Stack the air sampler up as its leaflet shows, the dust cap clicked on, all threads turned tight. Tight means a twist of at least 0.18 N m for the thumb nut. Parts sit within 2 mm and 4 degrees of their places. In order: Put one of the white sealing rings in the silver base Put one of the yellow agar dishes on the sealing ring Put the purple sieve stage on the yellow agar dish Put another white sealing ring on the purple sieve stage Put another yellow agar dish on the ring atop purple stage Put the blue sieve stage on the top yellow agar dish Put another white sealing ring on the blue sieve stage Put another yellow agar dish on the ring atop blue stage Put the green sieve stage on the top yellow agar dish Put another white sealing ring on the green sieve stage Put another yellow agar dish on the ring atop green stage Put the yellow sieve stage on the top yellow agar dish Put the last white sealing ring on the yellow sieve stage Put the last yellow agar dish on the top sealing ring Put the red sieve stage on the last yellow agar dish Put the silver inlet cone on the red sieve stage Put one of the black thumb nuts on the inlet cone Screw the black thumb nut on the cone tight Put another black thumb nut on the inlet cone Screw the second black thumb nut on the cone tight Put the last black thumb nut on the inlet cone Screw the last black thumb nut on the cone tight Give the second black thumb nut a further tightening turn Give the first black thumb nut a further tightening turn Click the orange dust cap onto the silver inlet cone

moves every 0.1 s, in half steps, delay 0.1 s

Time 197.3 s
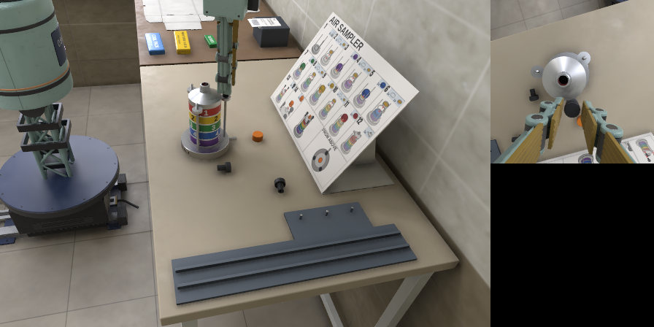C541 R495606448500600500501500600032e419444495

R500500500500416500500
R500500500500416500500
R500500500500416500500
R500500500500416500500
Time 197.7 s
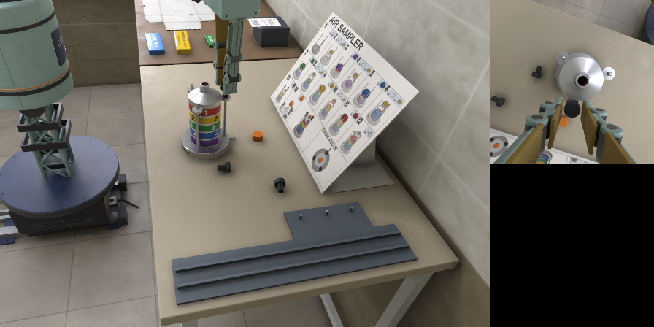C541 R495606448500600500444500583032e419444495

R500500500500416500500
R500500500500418500500
R500500500500418500500
R500500500500416500500
